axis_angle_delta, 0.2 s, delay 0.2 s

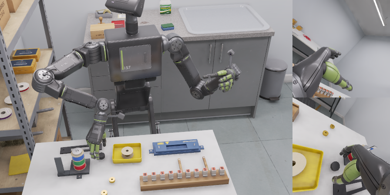R 426 -241 901, -1 0 -100, 86 -51 -1, 74, tips 15 2 124, 24 92 125, 6 91 125, -10 41 65, -22 39 59. L 431 293 1227, 24 -97 9, -92 -26 -29, 96, tips 15 12 123, 21 -106 124, 4 -106 125, -13 -107 122, -28 -104 102. Base. Camera 1606 -220 2023, -80 14 -58, 19 98 -3

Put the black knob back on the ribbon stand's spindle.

right position: 0.1 0.1 -1.2; rotation: 0.39 -0.15 -0.91 0.1; gripper: 5.3; thumb: 0.0 1.1 0.0; index: 0.0 -1.2 0.0; middle: 0.0 -1.2 0.0; ring: 0.0 0.0 0.0; little: 0.1 -0.1 0.0
left position: 0.0 0.0 0.0
base: 0.0 0.0 0.0
